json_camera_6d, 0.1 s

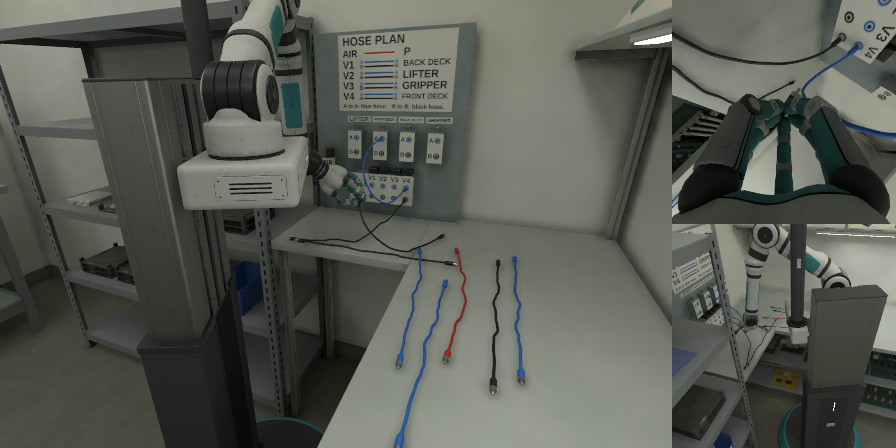R 74 -86 1209, 76 51 41, 65 -54 -54, 11, tips 0 -13 146, 12 -4 147, 8 11 147, -8 11 147, -12 -4 146. Base. Camera 530, -2 -93 -37
{"arm": {"position": [0.074, -0.086, 1.209], "rotation": [0.049, -0.676, 0.735, 0.651, -0.537, -0.537], "gripper": 0.011, "thumb": [0.000, -0.013, 0.146], "index": [0.012, -0.004, 0.147], "middle": [0.008, 0.011, 0.147], "ring": [-0.008, 0.011, 0.147], "little": [-0.012, -0.004, 0.146]}, "base": [0.000, 0.000, 0.000]}

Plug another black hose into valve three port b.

{"arm": {"position": [0.088, -0.088, 1.256], "rotation": [0.003, -0.681, 0.733, 0.634, -0.566, -0.528], "gripper": 0.008, "thumb": [0.000, -0.013, 0.146], "index": [0.012, -0.003, 0.146], "middle": [0.008, 0.011, 0.147], "ring": [-0.008, -0.005, 0.139], "little": [-0.008, 0.008, 0.142]}, "base": [0.000, 0.000, 0.000]}
